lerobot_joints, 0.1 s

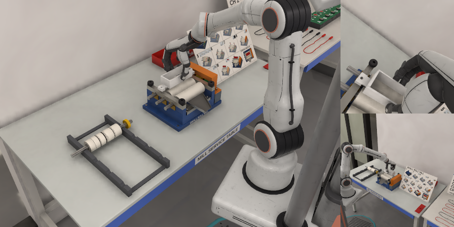R joints 35 6 114 19 30 -48, 565 -273 972, 0 0 -100, 96 -27 0, 50, tips 20 31 176, 33 102 178, 8 102 178, -14 60 80, -31 59 73. Torso joints 470. Base. Camera -41 831 1762, 39 -67 -63, -87 -50 0
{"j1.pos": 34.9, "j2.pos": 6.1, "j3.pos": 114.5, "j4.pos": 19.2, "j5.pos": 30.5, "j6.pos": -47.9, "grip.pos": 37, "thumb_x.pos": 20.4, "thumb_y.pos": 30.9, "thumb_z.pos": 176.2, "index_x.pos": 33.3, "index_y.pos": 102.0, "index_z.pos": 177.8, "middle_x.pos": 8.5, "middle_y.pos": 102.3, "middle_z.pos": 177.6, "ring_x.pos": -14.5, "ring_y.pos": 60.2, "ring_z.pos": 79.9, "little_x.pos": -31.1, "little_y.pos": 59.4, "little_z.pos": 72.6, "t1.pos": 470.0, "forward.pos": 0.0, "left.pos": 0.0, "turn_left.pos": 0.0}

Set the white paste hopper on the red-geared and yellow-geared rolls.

{"j1.pos": 34.8, "j2.pos": 6.7, "j3.pos": 115.1, "j4.pos": 20.6, "j5.pos": 29.1, "j6.pos": -48.7, "grip.pos": 26, "thumb_x.pos": 20.4, "thumb_y.pos": 35.9, "thumb_z.pos": 176.2, "index_x.pos": 33.3, "index_y.pos": 100.1, "index_z.pos": 177.8, "middle_x.pos": 8.5, "middle_y.pos": 100.3, "middle_z.pos": 177.6, "ring_x.pos": -14.8, "ring_y.pos": 60.6, "ring_z.pos": 79.5, "little_x.pos": -30.4, "little_y.pos": 59.3, "little_z.pos": 72.5, "t1.pos": 470.0, "forward.pos": 0.0, "left.pos": 0.0, "turn_left.pos": 0.0}
